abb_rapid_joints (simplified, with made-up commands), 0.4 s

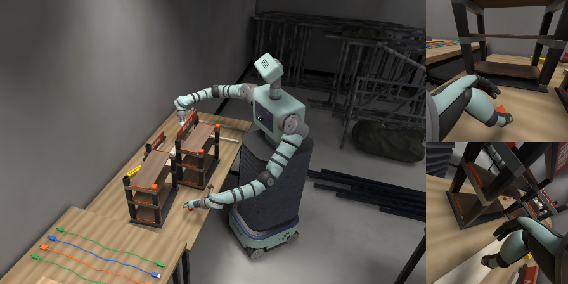R joints 27 69 -17 91 126 -84 -35, 470 -367 146, 0 0 -100, 37 93 0, 44, tips 12 11 105, 18 68 105, 4 67 105. L joints 45 22 -10 51 90 -58 11, 639 152 54, -7 -71 -70, -99 10 0, 44, tips 13 -11 105, 18 -67 105, 4 -67 105. Torso joints 232. Base. Camera 1064 1279 1336, -36 -73 -59, -90 43 1
T_ROB_R: MoveAbsJ [26.9,68.7,-17.4,90.5,125.7,-83.6,-34.7], v10, fine, tool0;
T_ROB_R: g_MoveTo 44.1;
T_ROB_R: Set_thumb [12.4,10.6,104.9];
T_ROB_R: Set_index [17.7,67.6,105.5];
T_ROB_R: Set_middle [3.9,67.1,105.5];
T_ROB_L: MoveAbsJ [44.7,21.6,-9.7,51.2,90.0,-57.9,11.1], v10, fine, tool0;
T_ROB_L: g_MoveTo 43.9;
T_ROB_L: Set_thumb [12.8,-10.9,104.5];
T_ROB_L: Set_index [17.6,-67.3,105.2];
T_ROB_L: Set_middle [3.6,-67.5,105.4];
Set_torso [231.7];
Set_base [0.0,0.0,0.0];

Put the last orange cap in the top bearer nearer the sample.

T_ROB_R: MoveAbsJ [26.9,68.6,-17.4,90.5,125.6,-83.6,-34.7], v10, fine, tool0;
T_ROB_R: g_MoveTo 43.9;
T_ROB_R: Set_thumb [12.5,10.5,104.4];
T_ROB_R: Set_index [17.7,67.7,105.4];
T_ROB_R: Set_middle [3.9,67.3,105.5];
T_ROB_L: MoveAbsJ [43.9,19.1,-9.0,46.7,87.6,-51.4,6.5], v80, fine, tool0;
T_ROB_L: g_MoveTo 31.8;
T_ROB_L: Set_thumb [12.8,-18.0,104.0];
T_ROB_L: Set_index [17.5,-61.7,104.7];
T_ROB_L: Set_middle [3.6,-62.4,104.9];
Set_base [0.1,0.1,0.0];
